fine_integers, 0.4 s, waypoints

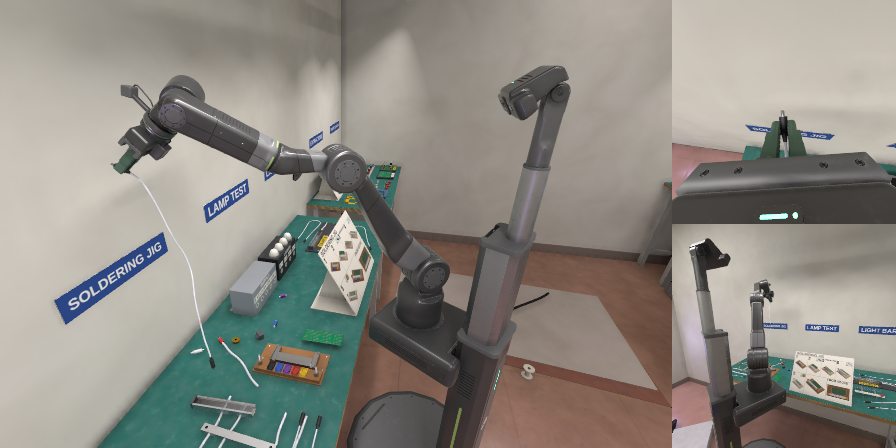R 525 604 1465, 57 50 -65, 65 -76 0, 10. Base. Camera -329 799 1666, 62 -65 -43, -73 -69 -1
52530,60366,146469,-24486,-9118,-11292,1028,0,0,0

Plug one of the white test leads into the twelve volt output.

52534,60404,146628,-24372,-9148,-11348,9,-4,-14,0
